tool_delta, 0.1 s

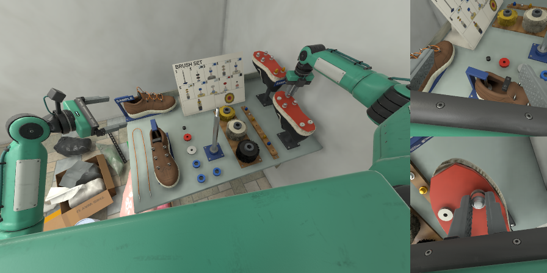R 443 569 649, 0 100 1, 100 0 -1, 17. L -316 411 375, 60 44 67, 61 29 -74, 110. Base. Camera 765, 0 83 55, 100 0 0

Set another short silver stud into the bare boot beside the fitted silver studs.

R499500501500500550483 L500500500500500500500 B500500500
